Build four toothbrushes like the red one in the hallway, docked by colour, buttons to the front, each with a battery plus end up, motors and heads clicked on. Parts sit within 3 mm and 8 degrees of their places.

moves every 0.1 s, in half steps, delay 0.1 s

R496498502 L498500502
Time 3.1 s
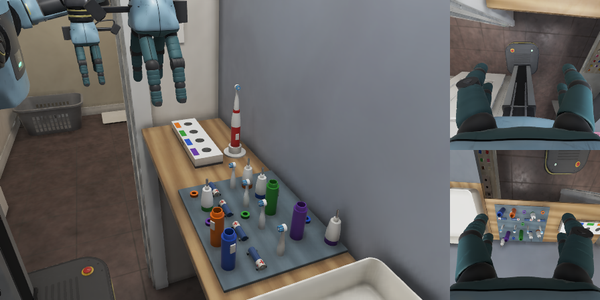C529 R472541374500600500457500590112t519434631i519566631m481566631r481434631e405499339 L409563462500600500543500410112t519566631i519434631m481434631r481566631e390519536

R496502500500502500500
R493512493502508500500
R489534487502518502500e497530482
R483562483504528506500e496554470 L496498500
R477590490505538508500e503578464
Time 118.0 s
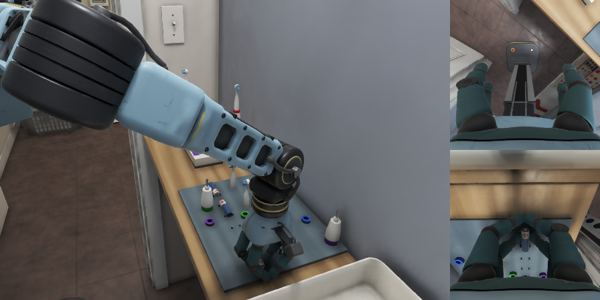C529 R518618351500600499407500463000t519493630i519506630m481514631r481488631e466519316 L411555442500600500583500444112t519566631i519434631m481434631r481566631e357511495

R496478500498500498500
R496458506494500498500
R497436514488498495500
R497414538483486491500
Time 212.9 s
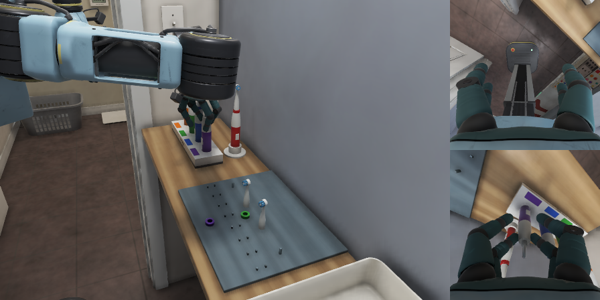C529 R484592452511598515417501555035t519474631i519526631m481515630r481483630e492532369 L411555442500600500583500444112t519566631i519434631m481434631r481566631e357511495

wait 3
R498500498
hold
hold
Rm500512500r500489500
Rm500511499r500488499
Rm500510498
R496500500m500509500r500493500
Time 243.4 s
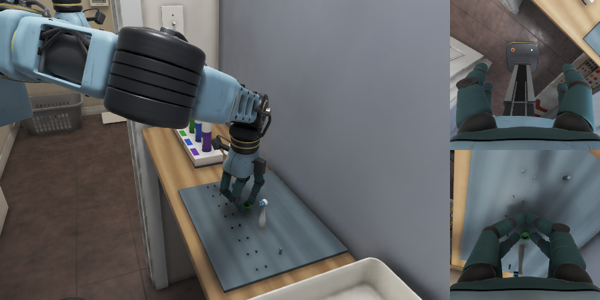C529 R509611396497600502568500574000t519493631i519508631m481517631r481483631e480526331 L411555442500600500583500444112t519566631i519434631m481434631r481566631e357511495

R509402593500516502500
R504400603502516504500
R497400608502516504500
R491402612502518504500e540496581
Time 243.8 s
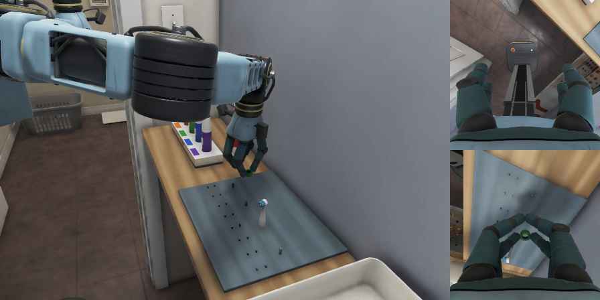C529 R510595411495600503574502567000t519493631i519508631m481517631r481483631e485527339 L412555442500600500583500444112t519566631i519434631m481434631r481566631e357511495

R485406615500518502500e537492589
R480410617500516502500e534486597
R474414618500516502500e530486603
R470416618500516502500e521482608
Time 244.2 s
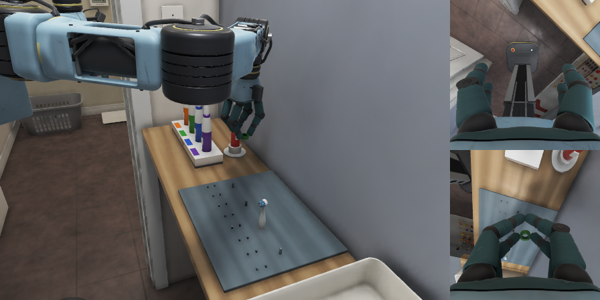C529 R508581430494600503580503560000t519493631i519508631m481517631r481483631e490526354 L411555442500600500583500444112t519566631i519434631m481434631r481566631e357510495

R464420620500516500500e515480612
R458424619500516500500e509478617
R450428620500516498500e500476618
R444434622500514498500e490472618
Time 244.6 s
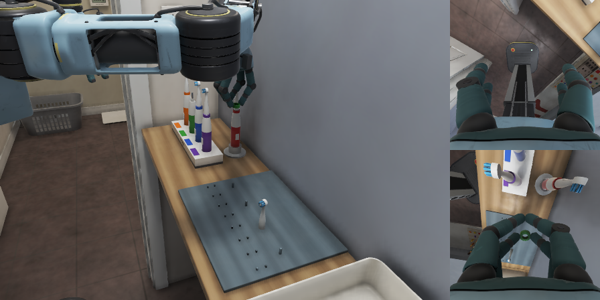C529 R502569449493600503585504553000t519493631i519508631m481517631r481483631e492523372 L411555442500600500583500444112t519566631i519434631m481434631r481566631e357510495

R438442623500514498500
R432452623500514498500
R426464622500516496500
R418478620500514496500
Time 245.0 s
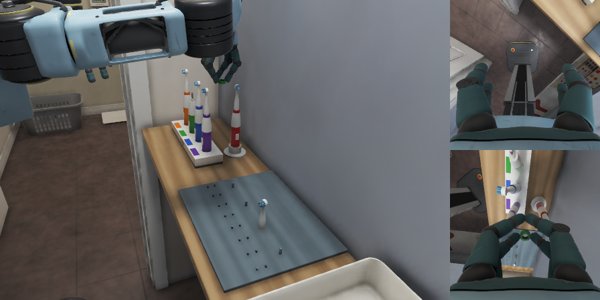C529 R492561468494600503589504546000t519493631i519508631m481517631r481483631e488518391 L411555442500600500583500444112t519566631i519434631m481434631r481566631e357511495

R410500615500514496500
R409522607500514494500
R414552589e451514584
R426574570502508496500e458520567
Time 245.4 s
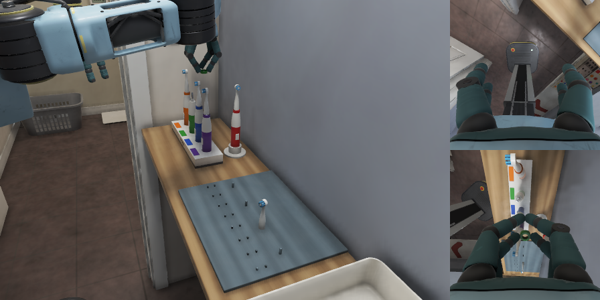C529 R479563486497600502592502539000t519493631i519508631m481517631r481483631e480518408 L411555442500600500583500444112t519566631i519434631m481434631r481566631e357511494

R448582544e475530538
R470576522502502498500
R485552507
hold
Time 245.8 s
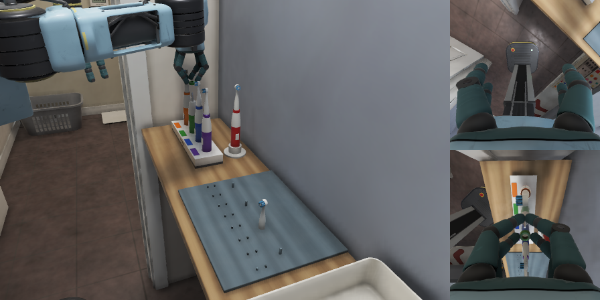C529 R472574491498600503593501537000t519493631i519508631m481517631r481483631e477522413 L411555442500600500583500444112t519566631i519434631m481434631r481566631e357511495

hold
R498504498
hold
hold
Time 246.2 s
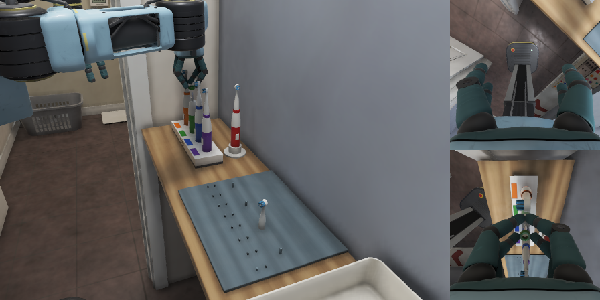C529 R472576491498600503593500537000t519493631i519508631m481517631r481483631e477523413 L411555442500600500583500444112t519566631i519434631m481434631r481566631e357511495

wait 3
R498498498
hold
hold
R498504496
R500510496
R500516496
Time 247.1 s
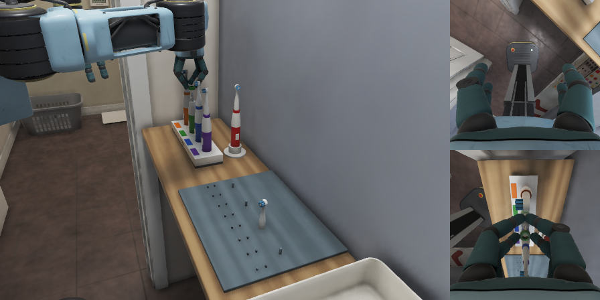C529 R472577491498600503593500537000t519493631i519508631m481517631r481483631e477524412 L411555442500600500583500444112t519566631i519434631m481434631r481566631e357511495

R500518496
R498520498
R498524498
R496528498
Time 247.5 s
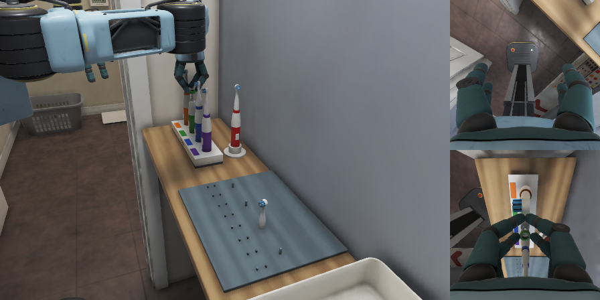C529 R473580491498600503593501537000t519493631i519508631m481517631r481483631e477525412 L411555442500600500583500444112t519566631i519434631m481434631r481566631e357511495

R496530498
R498528498
R498522498
hold
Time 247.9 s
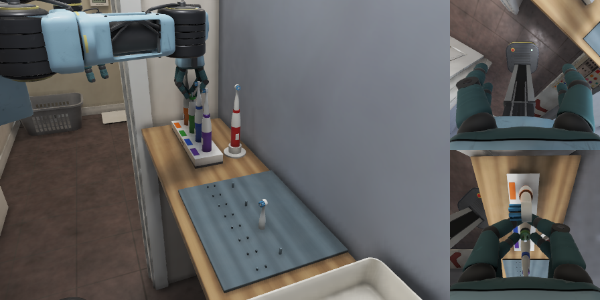C529 R473585491498600503593501537000t519493631i519508631m481517631r481483631e477527412 L411555442500600500583500444112t519566631i519434631m481434631r481566631e357511495

hold
hold
hold
Rm500501500r500499500
hold
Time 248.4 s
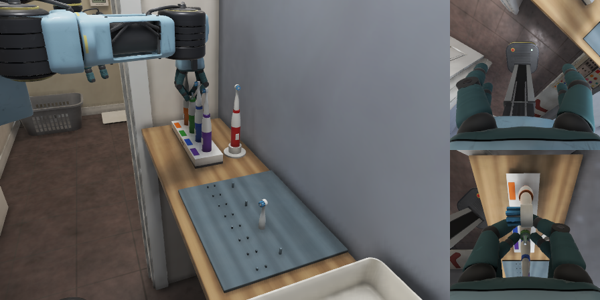C529 R472585491498600503593500537000t519493631i519508631m481517631r481483631e477528412 L411555442500600500583500444112t519566631i519434631m481434631r481566631e357511495

hold
hold
Rm500501500r500499500
hold
hold
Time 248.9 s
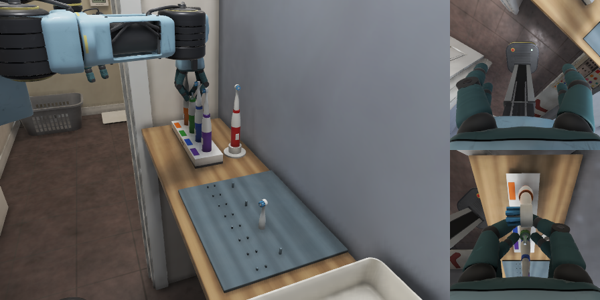C529 R472585491498600503593500537000t519493631i519508631m481518631r481482631e477528412 L411555442500600500583500444112t519566631i519434631m481434631r481566631e357511495

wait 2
R498470498t500487500i500512500m500501499r500499499
R498440496m500501499
R503404486502498502500m500501500r500499500e507454493
R508382471504496504500e516448477
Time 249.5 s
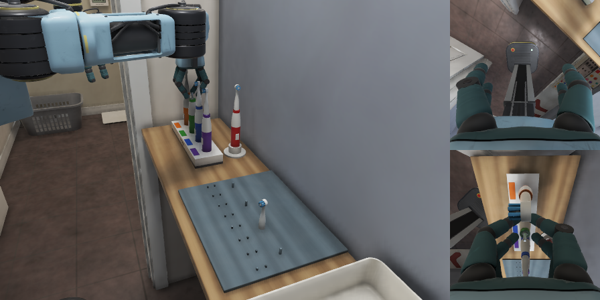C529 R473580491498600503593500538018t519482631i519517631m481519631r481481631e478525412 L411555442500600500583500444112t519566631i519434631m481434631r481566631e357511495

R521382441505492508500
R533396412505490512500
R543424385505488514500
R549452368505488514500
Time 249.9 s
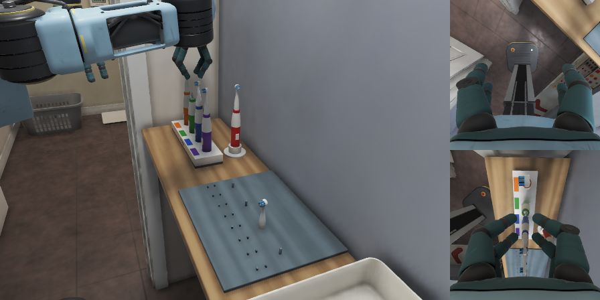C529 R476563482494600506591503541023t519480631i519519631m481520631r481480631e484519400 L411555442500600500583500444112t519566631i519434631m481434631r481566631e357511495

R552478358505488512500
R552498356503488510500
R550514356502488506500e522514357
R548524355500490504500
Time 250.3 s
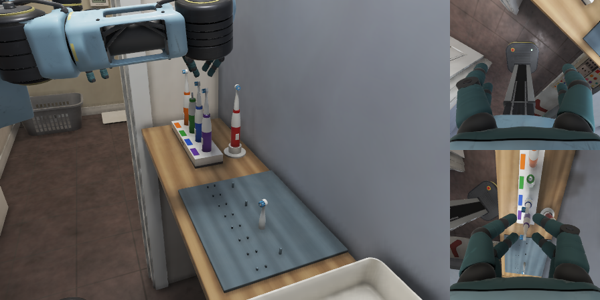C529 R485559461487599509588507547023t519480631i519520631m481520631r481480631e491521378 L412555442500600500583500444112t519566631i519434631m481434631r481566631e357511495

R548534355500490502500
R548540357498490502500
R548546359498488500500
R547550361496488496500
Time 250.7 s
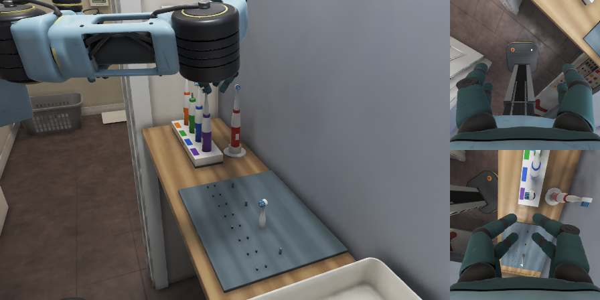C529 R493564439485599509585508552023t519480631i519520631m481520631r481480631e491524356 L411555442500600500583500444112t519566631i519434631m481434631r481566631e357511495

R547556363496488494500
R547558365495488492500
R549560368495488492500
R549562370493488489500
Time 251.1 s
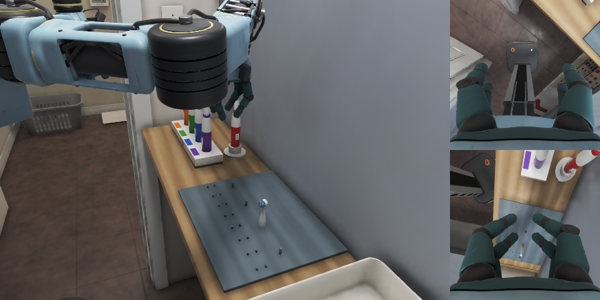C529 R502573417488599507582506557023t519480631i519520631m481520631r481480631e485525339 L411555442500600500583500444112t519566631i519434631m481434631r481566631e357511495

R549566372493488487500
R548570373493488487500
R548572381493488487500
R545574393493488487500
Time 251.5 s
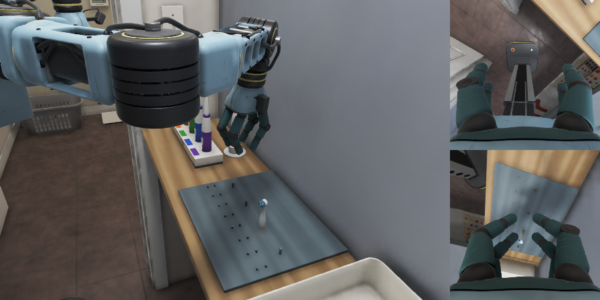C529 R511584397494600504578503563023t519480631i519520631m481520631r481480631e477525327 L411555442500600500583500444112t519566631i519434631m481434631r481566631e357511495

R535572419493488489500
R522566446495490492500
R511544469496494494500
R503524486
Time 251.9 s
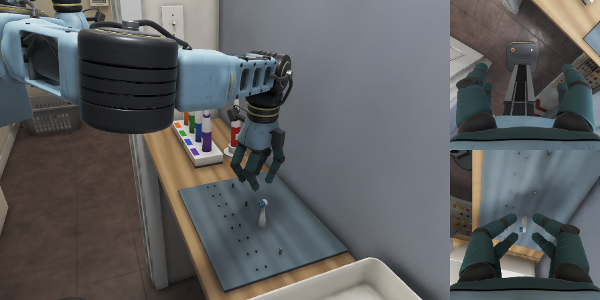C529 R517596385499600501574501567023t519480631i519520631m481520631r481480631e474524323 L411555442500600500583500444112t519566631i519434631m481434631r481566631e357511495

hold
hold
hold
hold
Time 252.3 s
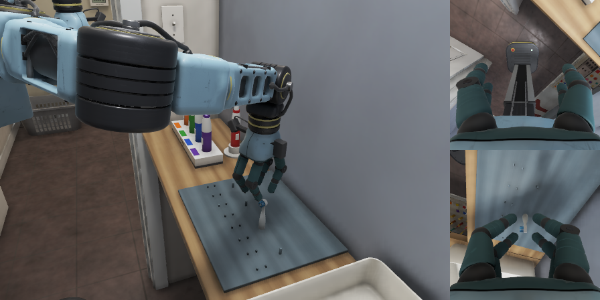C529 R517598384500600500574500568023t519480631i519520631m481520631r481480631e474524323 L411555442500600500583500444112t519566631i519434631m481434631r481566631e357511495

hold
hold
R496498502
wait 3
R496512500
R498526500
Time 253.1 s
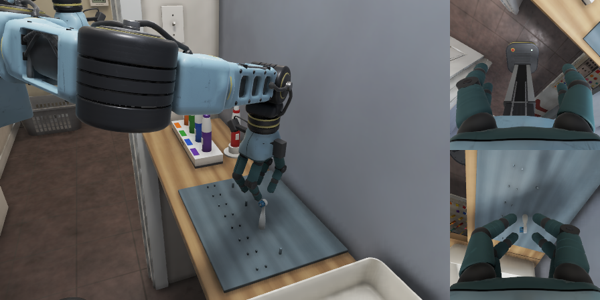C529 R517598384500600500574500568023t519480631i519520631m481520631r481480631e474524323 L411555442500600500583500444112t519566631i519434631m481434631r481566631e357511495

R498544498
R498552498
R498556498
R496554498
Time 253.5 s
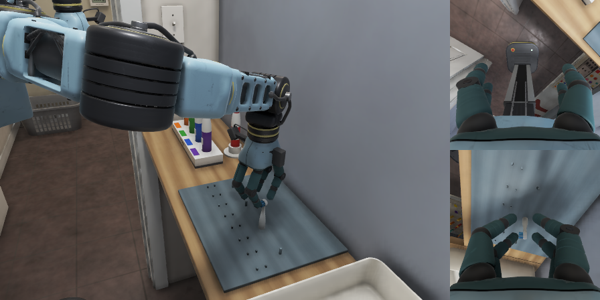C529 R517605384500600500574500568023t519480631i519520631m481520631r481480631e476525325 L411555442500600500583500444112t519566631i519434631m481434631r481566631e357511495

R496544500
R496532500
hold
R498508500
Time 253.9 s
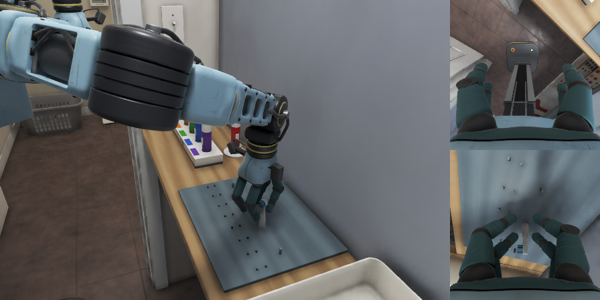C529 R517612384500600500574500568023t519480631i519520631m481520631r481480631e477525327 L411555442500600500583500444112t519566631i519434631m481434631r481566631e357511495

hold
hold
hold
Rm500493500r500507500
Rm500480492r500520492
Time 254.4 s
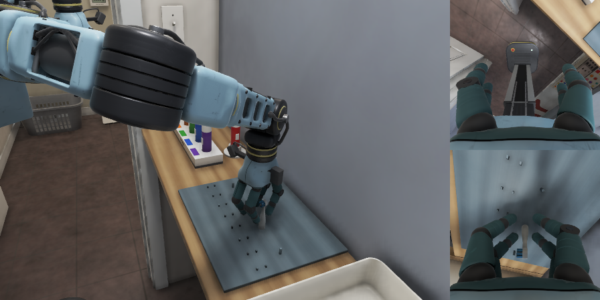C529 R517613384500600500574500568023t519480631i519520631m481520631r481480631e477525327 L411555442500600500583500444112t519566631i519434631m481434631r481566631e357511495

Rm500480492r500520492
Rm500481491r500519491
Rm500482490r500519490
hold
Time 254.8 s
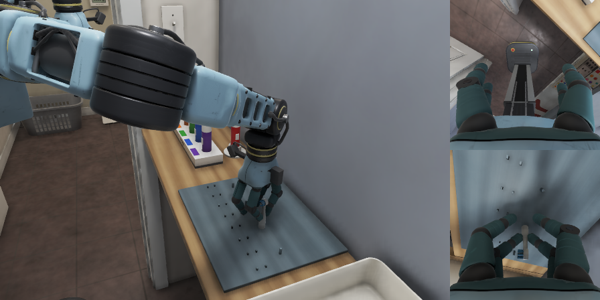C529 R517613384500600500574500568023t519480631i519520631m481511629r481489629e477525327 L411555442500600500583500444112t519566631i519434631m481434631r481566631e357511495

hold
hold
hold
R496470502
R495442510
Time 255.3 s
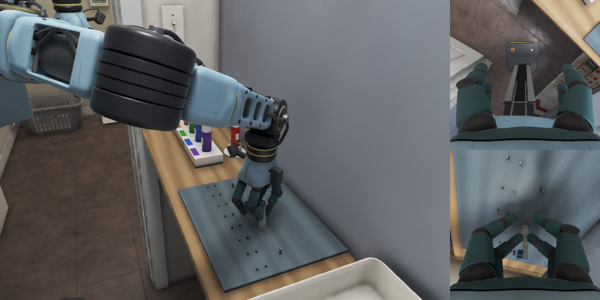C529 R517613384500600500574500568023t519480631i519520631m481510629r481489629e477525327 L411555442500600500583500444112t519566631i519434631m481434631r481566631e357511495

R489414535504500500500
R485402565506500502500
R481398591508500503500
R479400609510500503500
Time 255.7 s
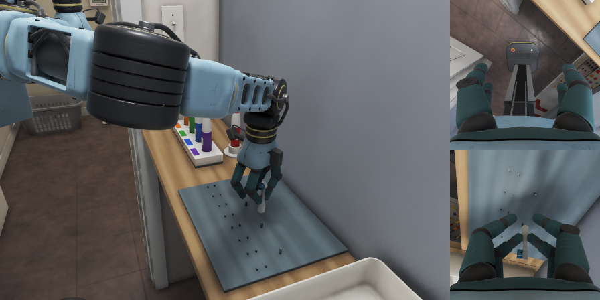C529 R516600390499600502574499568023t519480631i519520631m481510629r481489629e477525327 L411555442500600500583500444112t519566631i519434631m481434631r481566631e357511495

R479406617510502503500
R476412622510502503500
R476416624508502503500
R472420626508504503500e545496588 Le500500500
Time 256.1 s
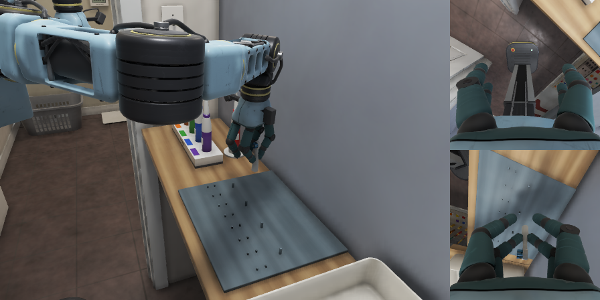C529 R513585409498600507574497567023t519480631i519520631m481510629r481489629e483526336 L411555442500600500583500444112t519566631i519434631m481434631r481566631e357511495

R469424630506504502500
R467426632506506502500
R463430631504506502500
R459436633502508500500
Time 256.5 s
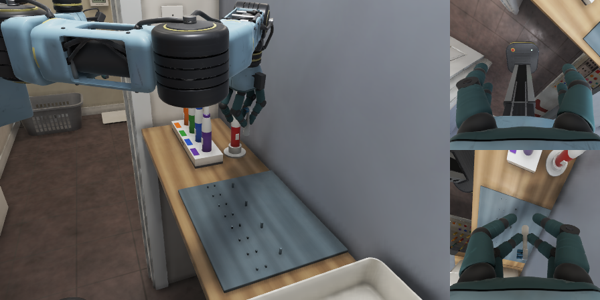C529 R508574429496599510576497565023t519480631i519520631m481510629r481489629e490524352 L411555442500600500583500444112t519566631i519434631m481434631r481566631e357511495

R455442635500508500500
R451446634500510500500
R443454636498512498500
R437460633496514498500
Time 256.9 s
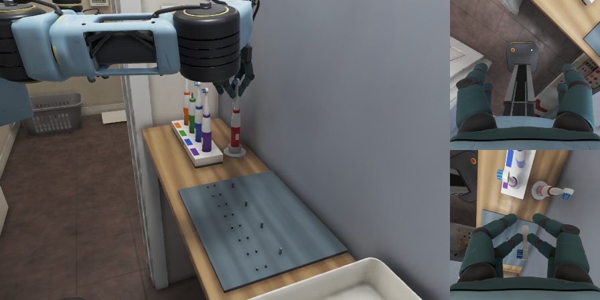C529 R502565450496599510579497561023t519480631i519520631m481510629r481489629e492522373 L411555442500600500583500444112t519566631i519434631m481434631r481566631e357511495

R429470633494514498500e474476642
R421478632494516498500e462476641
R413492627492516495500e449478638
R406506619492518495500
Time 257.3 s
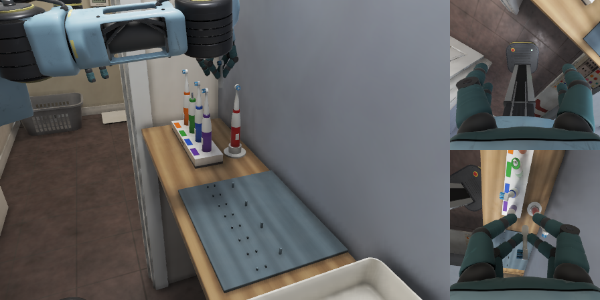C529 R491560471497600506584499555023t519480631i519520631m481510629r481489629e487518395 L411555442500600500583500444112t519566631i519434631m481434631r481566631e357510495

R405524607490518495500
R409540589492518495500
R427554562494514496500
R451560536
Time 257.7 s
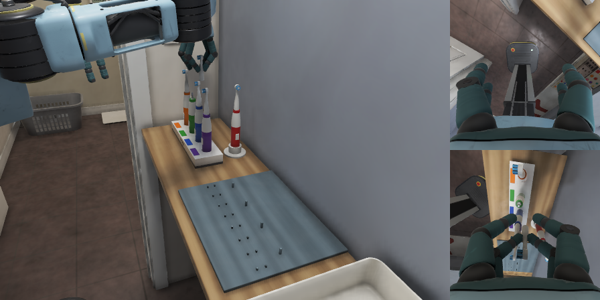C529 R476564488500600500589500546023t519480631i519520631m481510629r481489629e477519412 L411555442500600500583500444112t519566631i519434631m481434631r481566631e357511495

R475546516500506498500
hold
hold
R498502498500500500500
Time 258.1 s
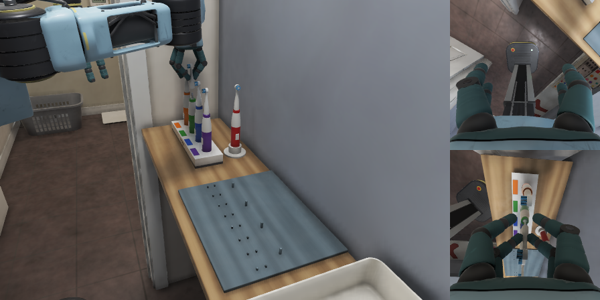C529 R472571491501600500590499543023t519480631i519520631m481510629r481489629e475521415 L411555442500600500583500444112t519566631i519434631m481434631r481566631e357511495

R498500498
hold
hold
R498504498500504500500
R500510496498506500500
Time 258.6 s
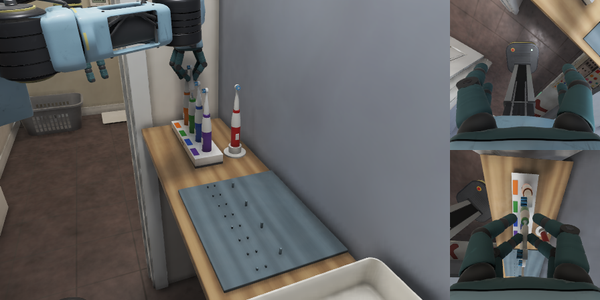C529 R472571491501600500590500543023t519480631i519520631m481510629r481489629e475521415 L411555442500600500583500444112t519566631i519434631m481434631r481566631e357511495

R500516496
R500518496500504500500
R498522498
R498528498
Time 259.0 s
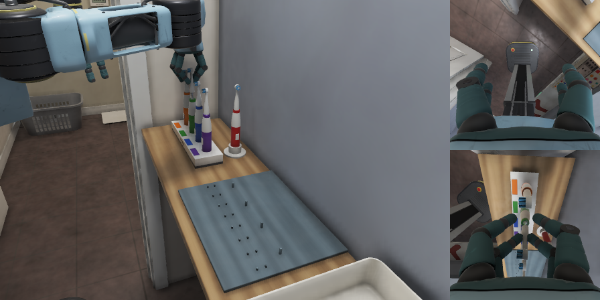C529 R472574491501600499591500541023t519480631i519520631m481510629r481489629e475523415 L411555442500600500583500444112t519566631i519434631m481434631r481566631e357511495

R498532498
R498534498
R498536498
R498534500
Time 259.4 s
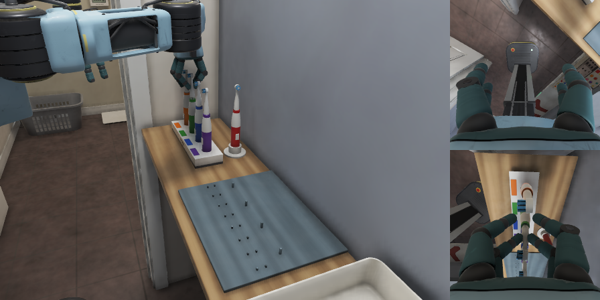C529 R472578491501600499591500541023t519480631i519520631m481510628r481490628e475525415 L411555442500600500583500444112t519566631i519434631m481434631r481566631e357511495

R498534500
R500534500
R502526500
hold
